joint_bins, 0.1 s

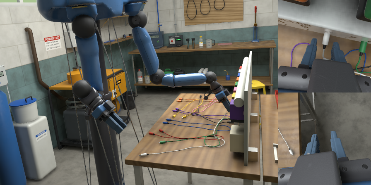R joints 52 -9 129 40 -99 -56, 393 -387 252, 65 20 -73, 30 -95 0, 28. L joints 25 8 84 5 -63 -10, 555 422 83, 47 14 -87, 29 -96 0, 34. Torso joints 841. Base. Camera 1105 -1161 681, -59 76 -27, 80 59 -10

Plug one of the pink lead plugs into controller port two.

127 128 128 128 128 128 77 128 123 144 115 117 154 93 128 128 128 128
